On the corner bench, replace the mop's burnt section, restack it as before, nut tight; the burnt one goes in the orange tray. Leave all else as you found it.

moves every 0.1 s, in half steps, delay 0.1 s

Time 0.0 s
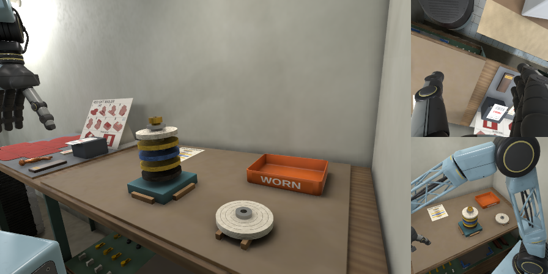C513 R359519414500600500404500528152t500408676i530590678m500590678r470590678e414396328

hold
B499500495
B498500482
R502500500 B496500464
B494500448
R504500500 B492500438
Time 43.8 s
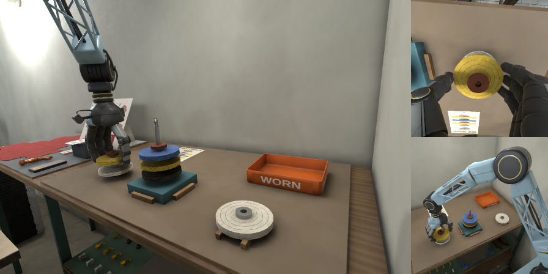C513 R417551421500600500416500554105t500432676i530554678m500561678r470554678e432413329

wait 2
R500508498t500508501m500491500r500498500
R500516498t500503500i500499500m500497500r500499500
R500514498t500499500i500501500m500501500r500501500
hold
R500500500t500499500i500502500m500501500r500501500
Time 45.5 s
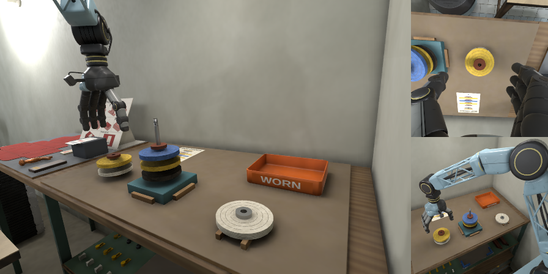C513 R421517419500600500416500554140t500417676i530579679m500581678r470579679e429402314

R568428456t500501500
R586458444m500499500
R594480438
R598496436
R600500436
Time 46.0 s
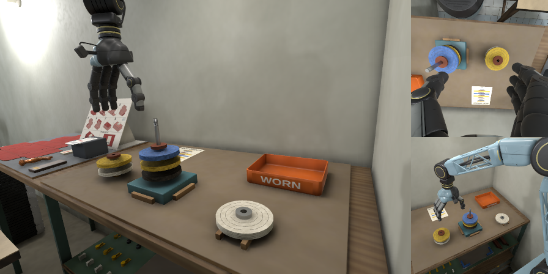C513 R443509405500600500416499554138t500418676i530579679m500579678r470580679e431396299

R600502436
R596510438
R580534448
R560558460
R534580480
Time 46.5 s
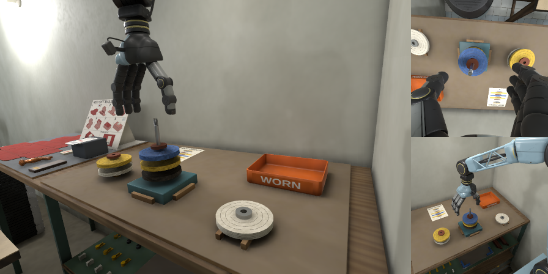C513 R462515392499600500416499554138t500418676i530579679m500579678r470579679e435394292

R514586492
R502570498
R500548500
R500522500
hold
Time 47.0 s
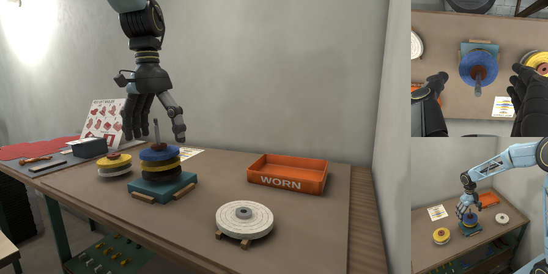C513 R464530391500600500416500554138t500418676i530579679m500579678r470579679e439397298

R500500500
hold
hold
hold
R500510500t500504500i500498499m500497500r500498499
R500524500t500507500i500494499m500493500r500494499
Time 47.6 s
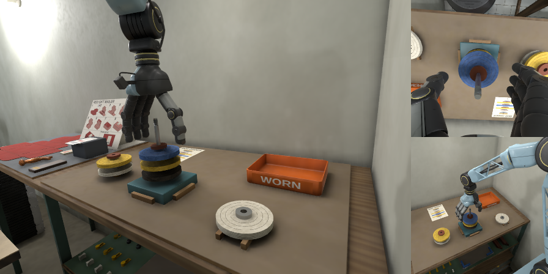C513 R464531391500600500416500554137t500419676i530578678m500579678r470579679e439397298

R500538500t500510500i500491500m500490500r500491500
R500544500t500510500i500490500m500489500r500490500
R500536498t500508500i500489500m500489500r500490500
R500524500t500506500i500489500m500489500r500489500
R500510500t500506500i500495500m500495500r500489500
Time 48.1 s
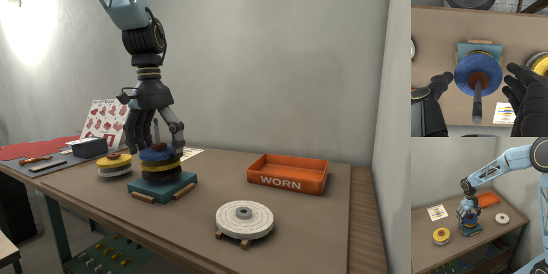C513 R464539391500600500416500554109t500431676i530563678m500563678r470565678e442400302

Rt500499500i500495500m500495500r500495500
Rt500496500i500499500m500499500r500499500
Rt500506501i500495500m500495500r500497500
Rt500518501i500491500m500490500r500492500
R500498500t500527500i500487500m500486500r500488500
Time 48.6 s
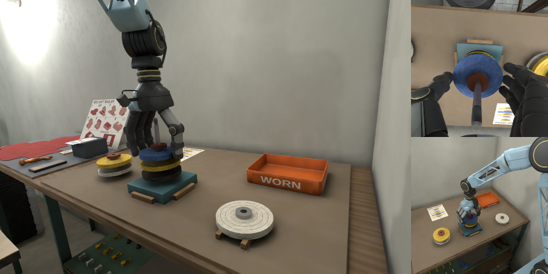C513 R464540391500600500416500554105t500432676i530557678m500561678r470557678e442400302

R500486500m500485500
R500468500t500528498i500486499m500478499r500486499
R500442500t500526498i500487499r500487499
R498420500t500523499i500489499m500480499r500489499
R500410500t500518500i500492500m500485500r500492500
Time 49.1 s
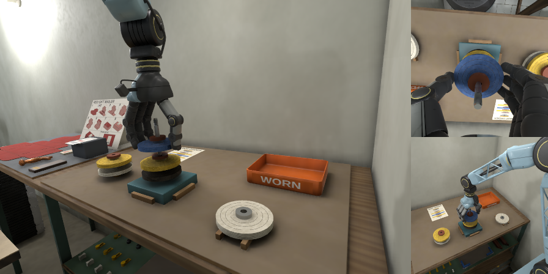C513 R464528391500600500416500554104t500434676i530553678m500561678r470553678e439397297

R500406500t500515500i500494500m500487500r500494500
R498406500t500511500i500496500m500489500r500496500
R494410504t500509501i500497500m500490501r500497500
R478432514t500508501i500498500m500491501r500498500
R458456528t500507501r500499500
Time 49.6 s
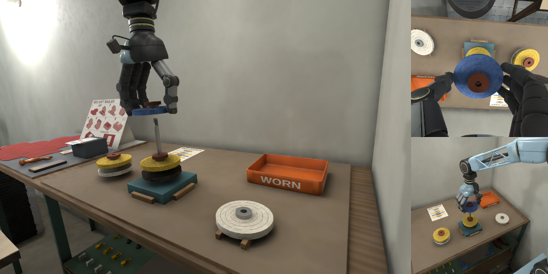C513 R462508392500600500416500554105t500432675i530554678m500561678r470554678e433393290

R432480544i500499500m500492500
R414494556t500508501m500490500
R406500562t500509501i500498500
R404502564r500498500
R404502562
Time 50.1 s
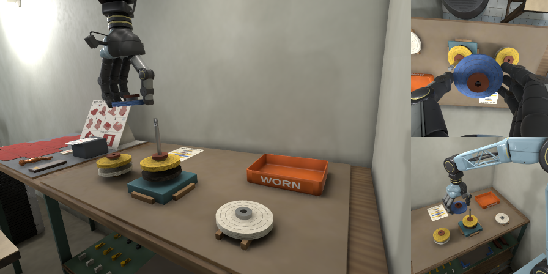C513 R439505407500600499416500554105t500432676i530554678m500560678r470554678e431396298

R406506560
R412522558
R418544552
R438568542
R458584528
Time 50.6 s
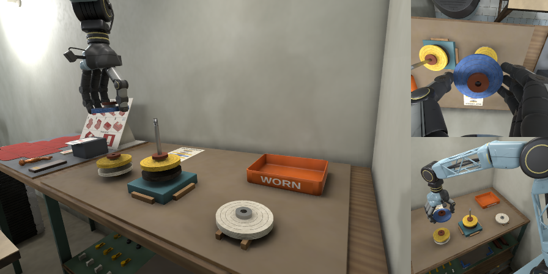C513 R420514419500600499416501554105t500432676i530554678m500560678r470554678e429402312

R480594514
R492598504
R500600500
R502592498
R502570498
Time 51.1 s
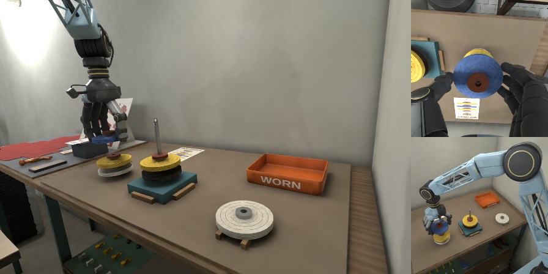C513 R417540421500600499416500554105t500432676i530554678m500560678r470554678e431408324

R502544498
R500520500
hold
hold
hold
hold
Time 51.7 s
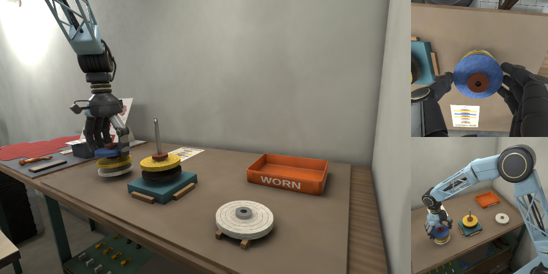C513 R417544421500600500416500554105t500432676i530554678m500560678r470554678e431410326

R500508500t500507501i500499500m500493500r500499500
R500516500t500502500m500498500
Rt500499500i500501500m500501500r500501500
hold
R500500498t500499500i500502500m500501500r500502500
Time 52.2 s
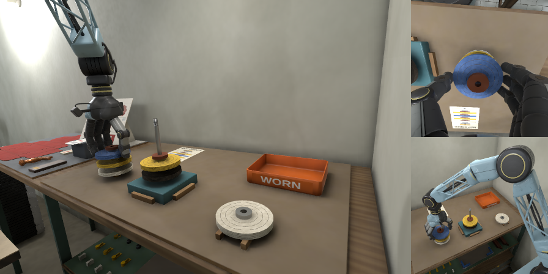C513 R417546421500600500416500554108t500430675i530554678m500562678r470555678e432411327

R500500498t500499500m500501500
R500486498t500497500i500504500m500503500r500504500
R500466500t500495500i500509500m500506500r500509500
R500432500t500495500i500513500m500509500r500513500
R502406500t500494500i500514500m500511500r500514500
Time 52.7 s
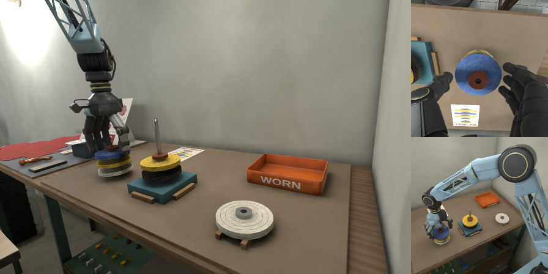C513 R417540421500600500416500554117t500427676i530563678m500567678r470563678e431409324

R506386496t500491500i500514500m500511500r500513500
R512386490502500498500t500491500i500513500m500511500r500512500
R530394478504500498500i500510500m500508500r500510500
R552410464506500496500t500495500
R578438448508500494500t500498500m500501500
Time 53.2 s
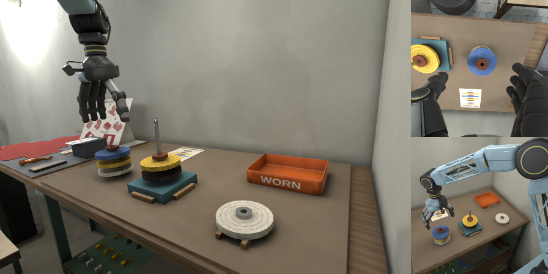C513 R425511416502600504416499554143t500416676i530581678m500583678r470581678e429399308

R590466438510500492500t500500501m500499500
R596488432512500490500t500501500
R598496430512500490500m500499500
R600500432512500490500
R598504432514500490500
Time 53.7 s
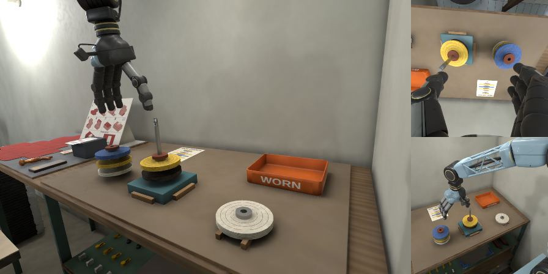C513 R447509401509599514416500554141t500417676i530581678m500581678r470581678e426392288

R588520438516500490500
R574540448518502486500
R546574466522502484500
R522596482524500482500
R504586492520500486500
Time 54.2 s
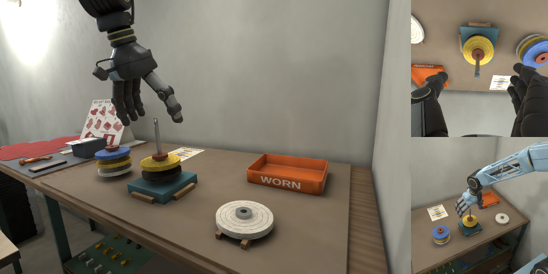C513 R464522390520593530416500555141t500417676i530581678m500581678r470581678e424389279

R496562498516500490500
R496546500512500492500
R498546500510500492500
R498548502508500494500
R496550500506500496500
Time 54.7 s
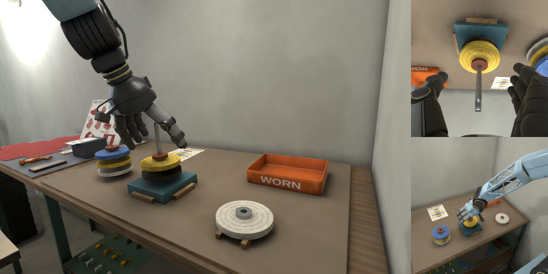C513 R463536390526588540416500555141t500417676i530581678m500581678r470581678e424391286

R498552498504500496500e492512544
R500548498502498498500e490512546
R500544500e486512544
R498528500
hold
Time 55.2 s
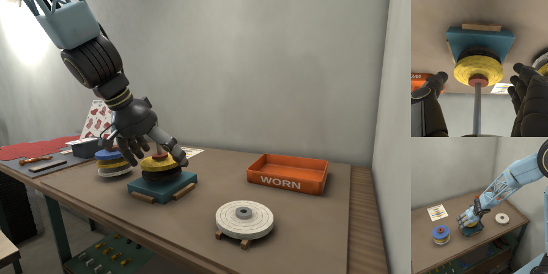C513 R463547390527587541416500554141t500417676i530581678m500581678r470581678e421394296

hold
hold
hold
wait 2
Rt500505501i500501500m500493501
Rt500508502m500485503
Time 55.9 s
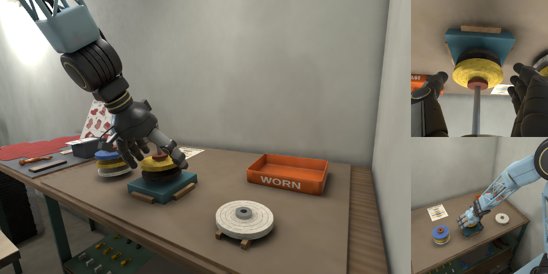C513 R463547390527587542416500554141t500417676i530581678m500581678r470581678e421394296

Rm500485503
Rt500507501m500485502
Rt500505500m500488501
Rt500504500m500490500
Rt500505500m500492500
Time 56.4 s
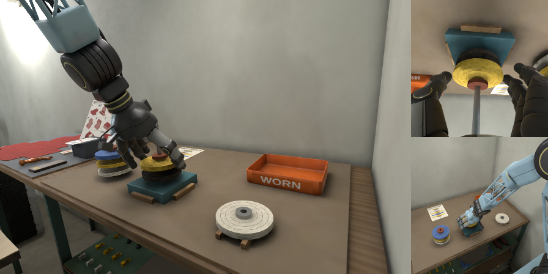C513 R463547390527587542416500554111t500426677i530583678m500561681r470581678e421394296

Rt500505500m500491500
Rt500505500m500489500
Rt500504499m500489500
Rt500504499
Rt500505499
Rt500506500
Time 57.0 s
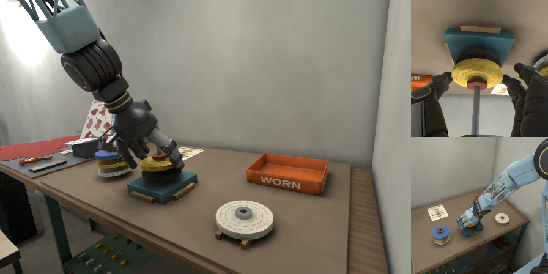C513 R463547390527587542416500554106t500429676i530583678m500559681r470581678e421394297

R502496500m500489500
R504488500498502500500
R502482500496502502500
R504480498496500504500
R504480500494500504500
